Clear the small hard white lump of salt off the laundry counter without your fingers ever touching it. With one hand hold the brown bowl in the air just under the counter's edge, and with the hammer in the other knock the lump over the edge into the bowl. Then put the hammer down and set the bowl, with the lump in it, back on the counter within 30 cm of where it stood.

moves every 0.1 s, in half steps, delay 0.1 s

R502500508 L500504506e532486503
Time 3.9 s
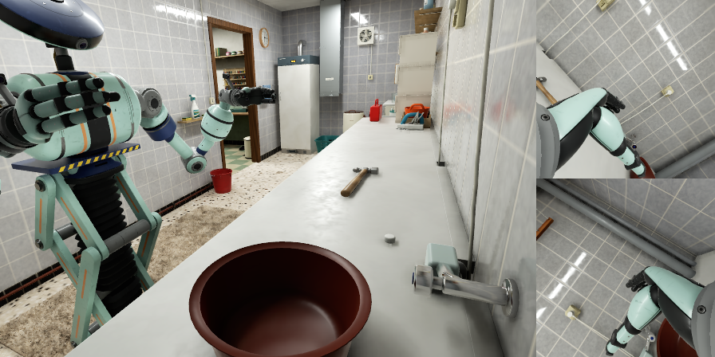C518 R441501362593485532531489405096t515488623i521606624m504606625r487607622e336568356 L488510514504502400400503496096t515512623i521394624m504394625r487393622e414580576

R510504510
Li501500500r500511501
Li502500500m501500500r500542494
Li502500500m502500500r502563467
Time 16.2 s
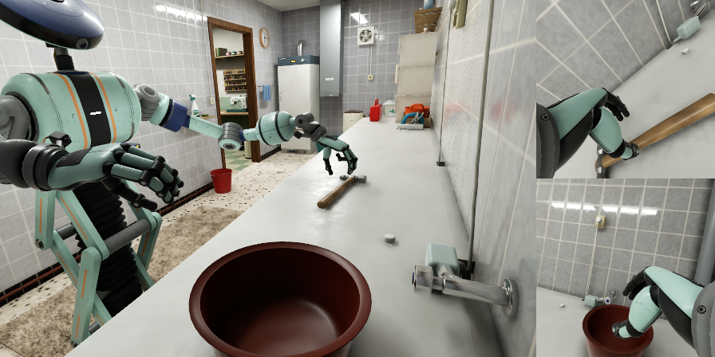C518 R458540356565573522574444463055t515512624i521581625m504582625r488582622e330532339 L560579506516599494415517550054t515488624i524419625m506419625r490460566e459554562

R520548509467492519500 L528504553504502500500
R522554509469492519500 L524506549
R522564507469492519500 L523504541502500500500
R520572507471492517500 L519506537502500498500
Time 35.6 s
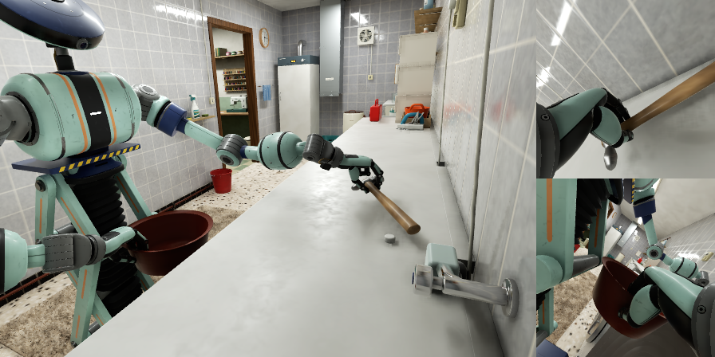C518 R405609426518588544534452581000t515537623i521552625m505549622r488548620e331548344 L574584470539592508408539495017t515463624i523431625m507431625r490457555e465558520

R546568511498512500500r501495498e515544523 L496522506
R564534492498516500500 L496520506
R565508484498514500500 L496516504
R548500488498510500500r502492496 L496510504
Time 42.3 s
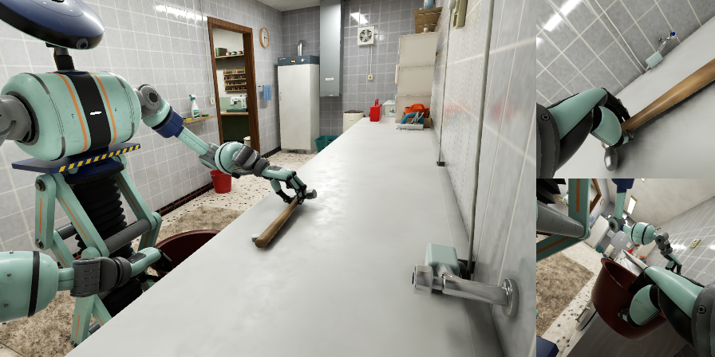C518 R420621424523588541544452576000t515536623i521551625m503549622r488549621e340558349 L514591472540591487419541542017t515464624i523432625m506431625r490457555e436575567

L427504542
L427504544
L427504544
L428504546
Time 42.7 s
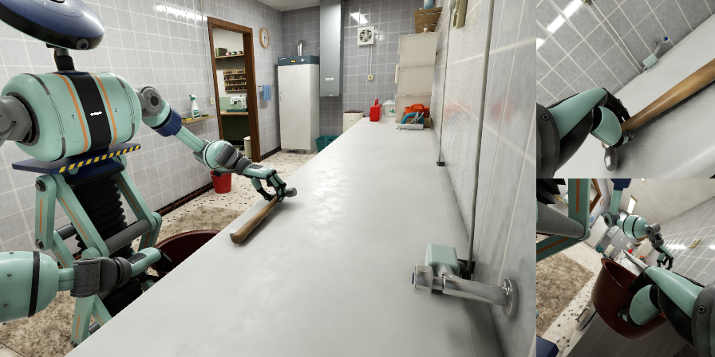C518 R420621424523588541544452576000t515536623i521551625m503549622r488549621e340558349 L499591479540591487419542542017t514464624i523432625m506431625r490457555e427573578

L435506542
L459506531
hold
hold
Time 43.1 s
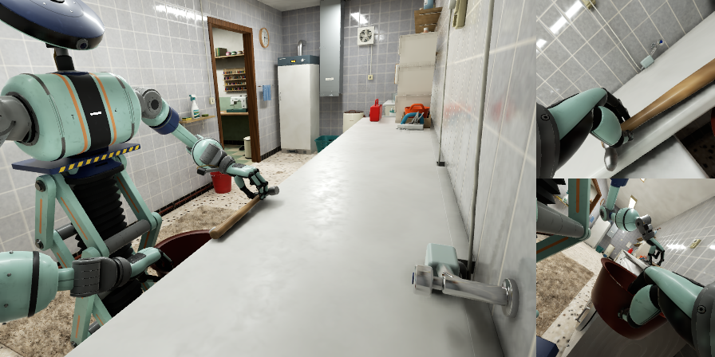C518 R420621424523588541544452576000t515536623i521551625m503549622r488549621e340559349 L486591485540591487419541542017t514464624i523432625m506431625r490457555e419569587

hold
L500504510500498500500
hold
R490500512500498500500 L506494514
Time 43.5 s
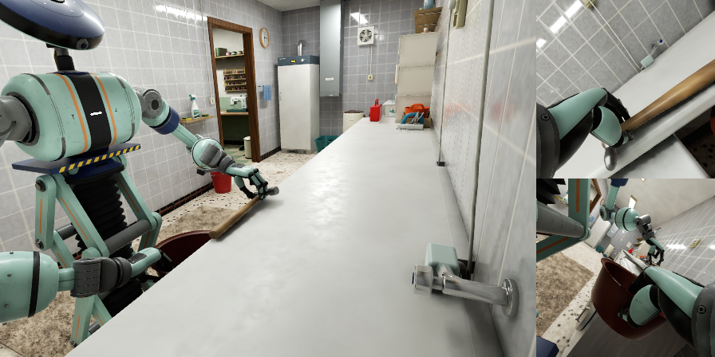C518 R420621424523588541544452576000t516536623i521551625m503549622r488549621e340558349 L486592485540591488419541542017t514464624i523432625m506431625r490457555e419569587

R471500519500494500500 L517480519
R451496526498490500500 L533464527500498502500
R433486530498486500500 L545452533500498504500
R433464522498484500500 L565454542502498504500
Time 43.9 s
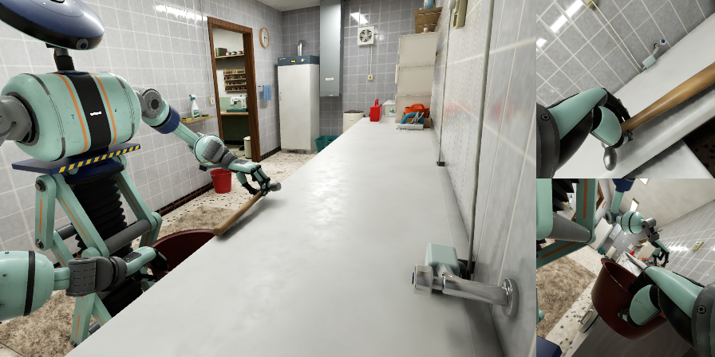C518 R415621426522588542541452578000t516536623i521551625m503549622r488549621e337558349 L489587486539591488418540542017t514464624i523432625m506431625r490457555e422566588

R456432505498486500500 L580472549502498506500
R476408489498488500500 L594488553502498506500e565486466
R489400480498490500500t499538479m502490493r501496498 L600500555502500508500
R493400478498492500500 L600504553502500508500
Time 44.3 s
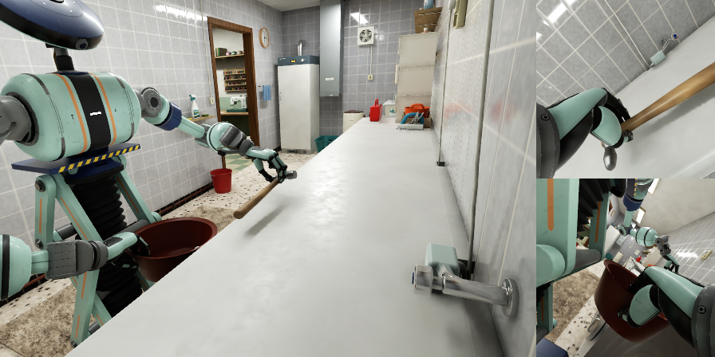C518 R405608426519588544534452581000t516536623i521552625m503548622r488547620e330549345 L505580493535593489417536542017t514464624i523432625m506431625r490457555e430556590

R493400478498492502500 L598506551502500508500
R493398478 L598506551502500506500
R493398480500494500500 L598506551502500506500
R505408472500500500500 L596506549502500508500
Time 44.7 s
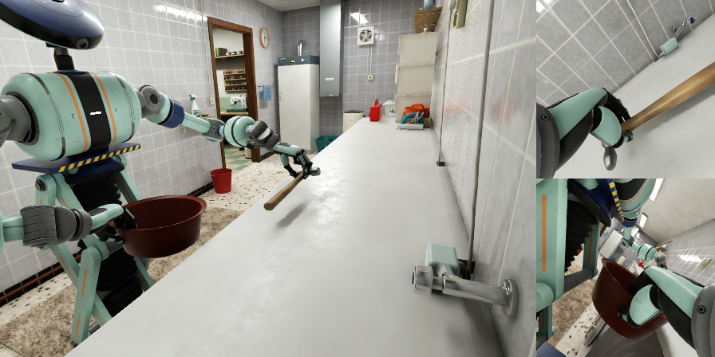C518 R403585419516588544530453583000t516536623i521552625m504549622r488549621e325536341 L526580503529595491415530543017t514464624i523432625m506431625r490457555e438551589

R525424459500512502500 L599506547502500508500
R548450450500524502500r501492496 L599506547502500508500
R562478446502532502500 L597508547502500508500
R568496448502536502500 L597508545502500508500
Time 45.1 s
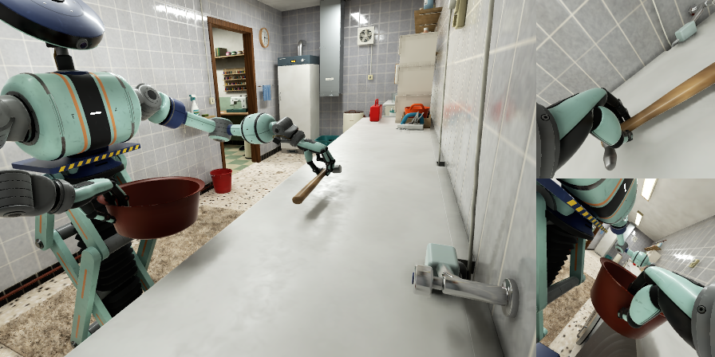C518 R408569410520588543536453581000t516536623i521551625m504549622r488549621e321526340 L547581512523597492413524543017t514464624i523432625m506431625r490457555e447550581

R570504448500538502500e498488498 L599512545504500508500
R570504448498538500500e504492498 L581524539
R570504446498540500500e508502500 L551546526502502502500
R568504450500540502500 L524558513502502502500t506458475m500523490
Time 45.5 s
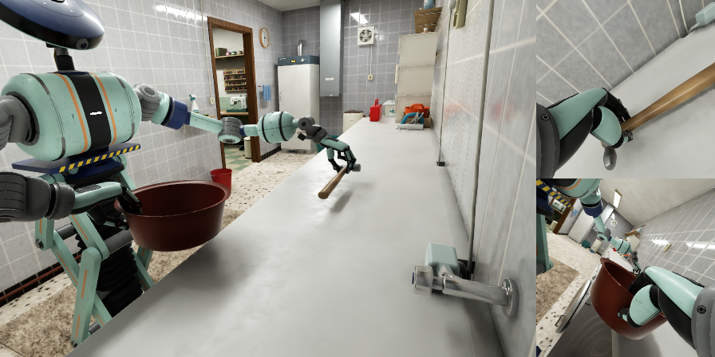C518 R422568397530588536556453568000t516536623i521551625m504549622r488549621e322525339 L566583521517598493412519543017t514464624i523432625m506431625r490457555e459549567

R568502450500540502500 L508550504
R570500450498542502500 L500534502t502477490i499513496m499512495
R572500450498542502500 Lt501500500i499500500m499500500
R572500454498542500500 Lt501500500i499499500m499500500
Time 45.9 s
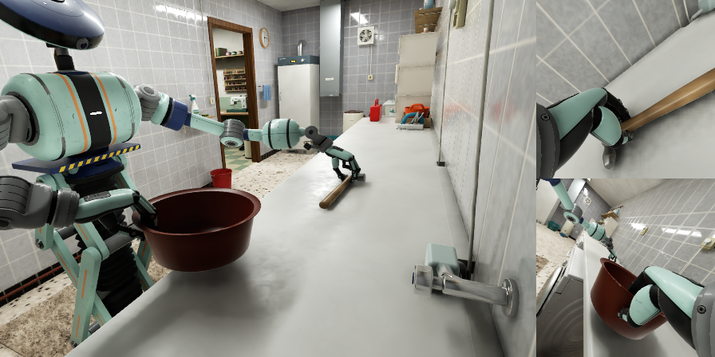C518 R437569384539588527572453550000t516536623i521551625m504549622r488549621e326526339 L569593522516598494412517544017t513464624i523432625m507431625r490457555e461551561

R569500456498542500500 Lt501500500i500499500m499500500
R567500458498540500500 L500502504i500499500m499499500
R565502460496538500500 Lt500499499i500498500
R565502462498538500500 L500504504t500503499i500495500m500495499r500500501
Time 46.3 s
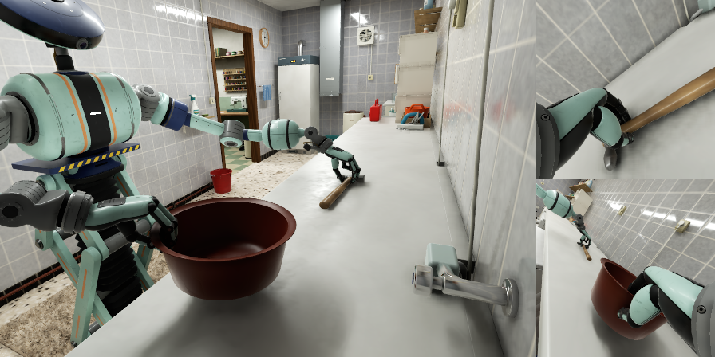C518 R451568371544588516583453529000t516536623i521551625m504549622r488549621e333529338 L569593522517598494412518544022t513467624i523430625m505429626r490457555e461551561

R565504464502538500500 Lt501512499i500491500m501492499r500502505
R565508462502536500500 L500494504t502520499i501489500m501490500r500503506
R565514456500538500500 L500478504t501517500i501489500m501489500r500503507
R553532462498532500500 L494458504498500500500t500510501i501492500r500501505
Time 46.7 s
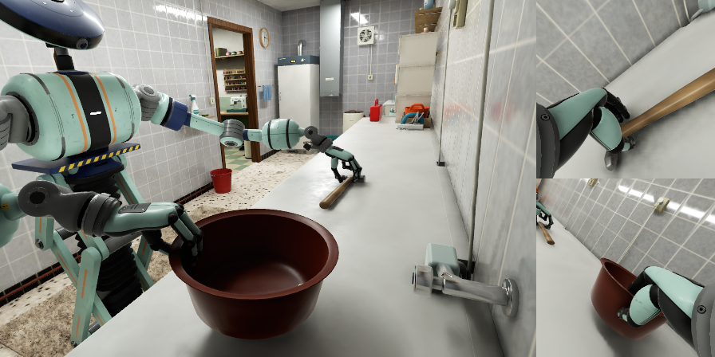C518 R465569359546589504588454505000t516536623i521551625m504549622r488549621e343538340 L569592522517598494412518544041t514478624i523422625m506421625r490459560e461551561

R531556481498518500500e524530513 L484444503498500498500i500496500m500496500r500500504
R512566498498508498500e506524510 L468438505494500494500i500500501m500500501
R500554508498502498500 L452440504492500490500i500502500m500502500
R496536512 L452460504492502492500i500503500m500503500
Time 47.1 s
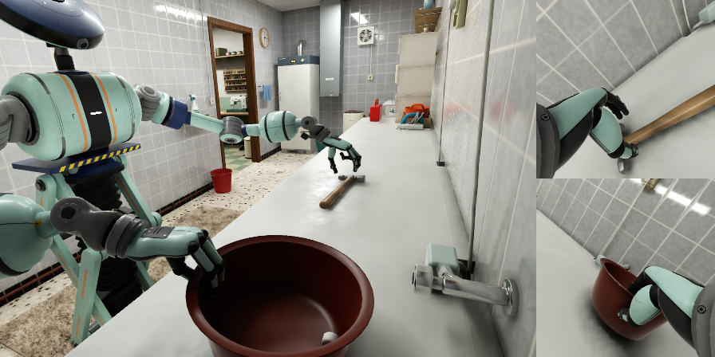C518 R474578351546589496588454491000t516536623i521551625m504549622r488549621e350546343 L566580522519598493412521544059t514488624i524414625m506414625r490460565e458548568

L472484505494502496500t501500500i500503500m500503500
Li500502500m500503500
hold
hold
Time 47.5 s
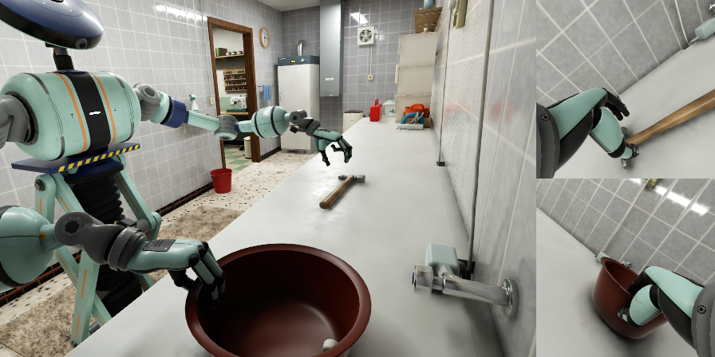C518 R473582351547588496588453491000t516536623i521551625m504549622r488549621e350549344 L560574522524596489414526543055t515488625i524418626m506418625r490460566e453547576

R498504510
hold
L496506504
hold
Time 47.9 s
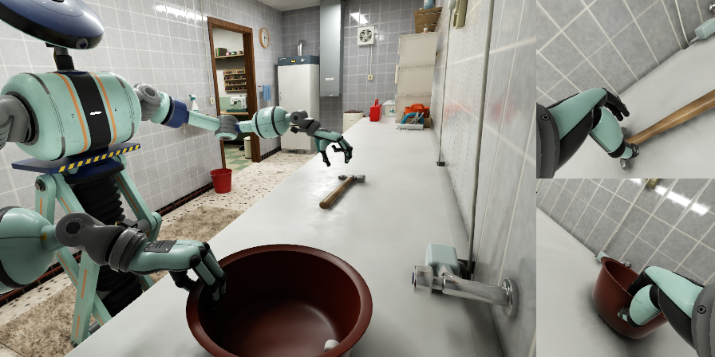C518 R473582351547588496588453491000t516536623i521551625m504549622r488549621e350549344 L560574522524597489414526543054t515488625i524418626m506419625r490460566e453547576

hold
hold
hold
R498504510498500502500t498529487i498480490m501492495r501494497 L476488503496502496500
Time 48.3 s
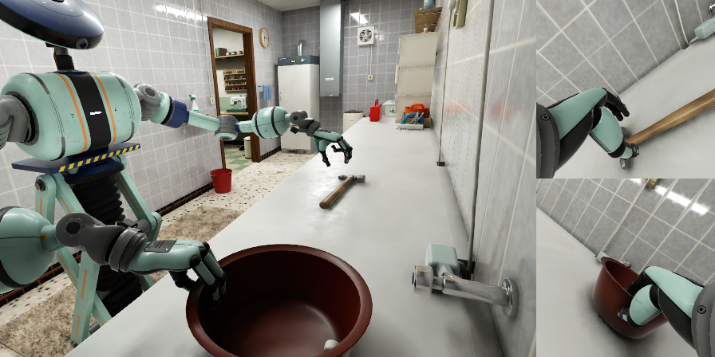C518 R474582351547588496588453491000t516536623i521551625m504549622r488549621e350549344 L560574522524597489414526543054t515488625i524418626m506419625r490460566e453547576

Rt499511496i500493497m500497498r500498499 L456470503494502490500
Rt500499500i500501500m499500500r500501500 L452466504492502490500
Rm499501500 L462476505494502494500
Rt499500500i499501500r500501500 L480492505496502498500
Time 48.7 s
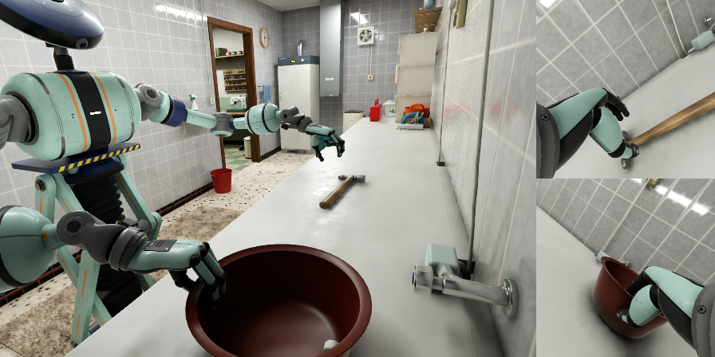C518 R473582351546588495588453491002t516534623i521553625m504550623r488550621e350549344 L553567521530594486416533542054t515488625i524418626m506419625r490460566e447545584

Rt499500500m500501500r500501500
Rt499498500i500502500m500503500r500503500
Rt499494500i500509500m500509501r500509500
Rt499490500i500514499m500513502r500511500
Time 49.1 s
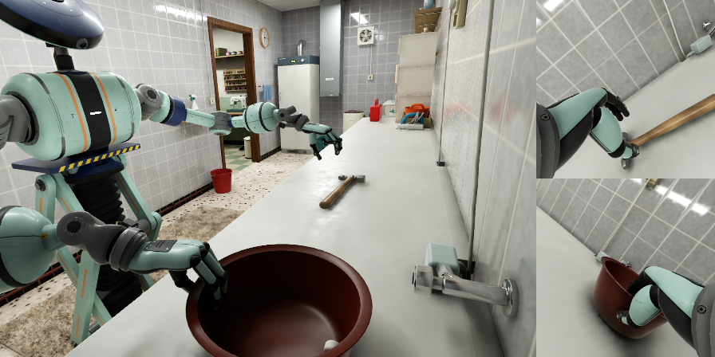C518 R474582351546588495588453491006t516533624i521555625m504552623r488552621e350549344 L552566521530594485416534543054t515488625i524418626m506419625r490460566e445544586

Rt499489501i500514500m500515502r500514500
Rt500490500i500512500m500514501r500515500
R498502510t500490501i500511501m500513501r500515500
R494488510t500490500i500511500m500512500r500514500
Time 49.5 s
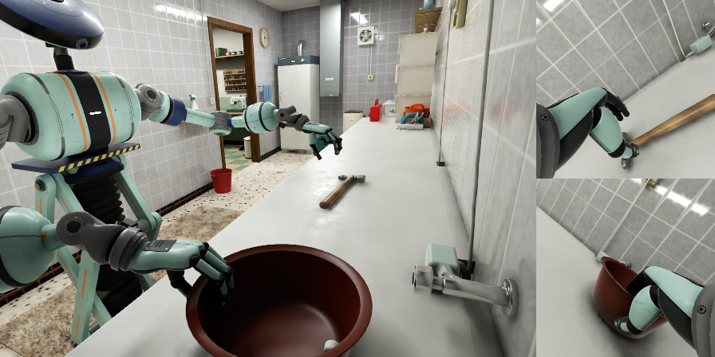C518 R473582351547588495588453491036t515520624i521572625m504570625r488570621e350549344 L552566521530594485416534543054t515488625i524418626m506419625r490460566e445544586

R486470512m500509500
R478452511t500497500m500505500
R472440511
R472432511
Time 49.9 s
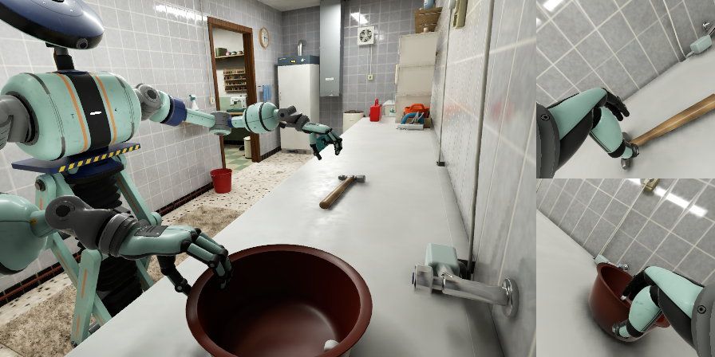C518 R470574352547588495588453491054t515512624i521581625m504581625r488581621e348546343 L552566521530594485416534543054t515488625i524418626m506419625r490460566e445544586

R474428511 L498506506
R478428511
R482434511
R488446512
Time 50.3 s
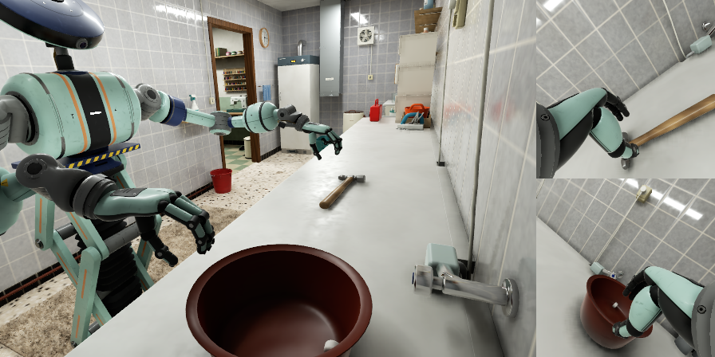C518 R465558352547588495588453491054t515512624i521581625m504581625r488581621e344537340 L552566521530594485416534543054t515488625i524418626m506419625r490460566e446544586

R490462512
R496480510
hold
hold
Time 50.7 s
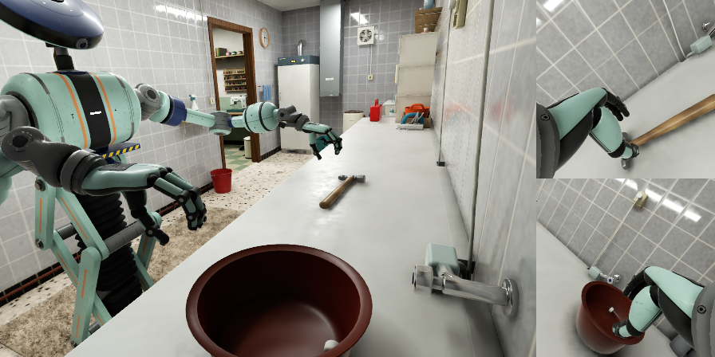C518 R464551352547588495588453491054t515512624i521581625m504581625r488581621e343533339 L551566521530594485416534543054t515488625i524418626m506419625r490460566e446544586

R500506510
hold
hold
L498508506
R500504510 L500508506
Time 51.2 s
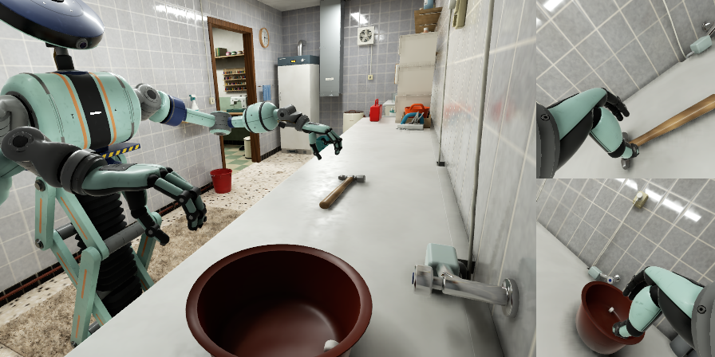C518 R464551352547588495588453491054t515512624i521581625m504581625r488581621e343533339 L552566521530594485416534543054t515488625i524418626m506419625r490460566e445544586

hold
L498508506
L498508506
hold
hold
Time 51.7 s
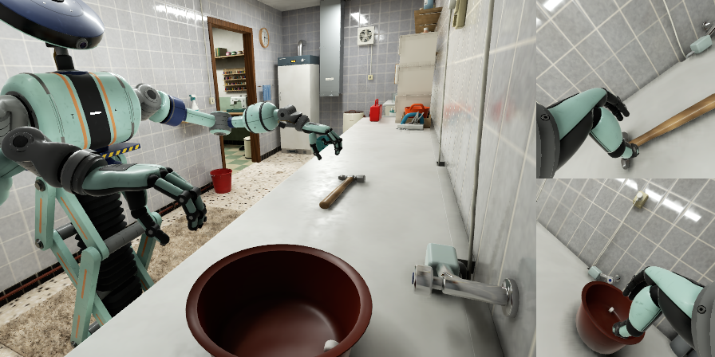C518 R464551352547588495588453491054t515512624i521581625m504581625r488581621e343533339 L552566521530594485416534543054t515488625i524418626m506419625r490460566e446544586

L498508506
hold
hold
hold
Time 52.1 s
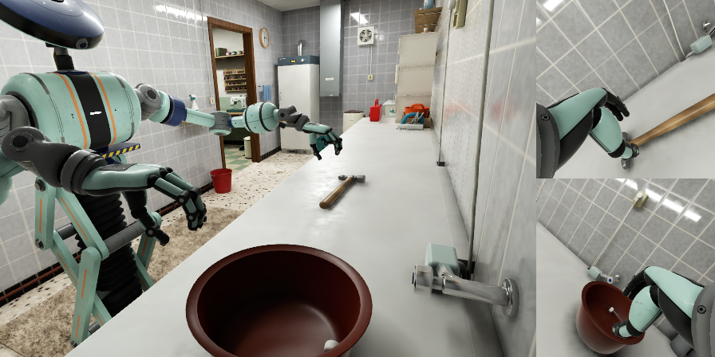C518 R464551352547588495588453491054t515512624i521581625m504581625r488581621e343533339 L552566521530594485416534543054t515488625i524418626m506419625r490460566e446544586

done
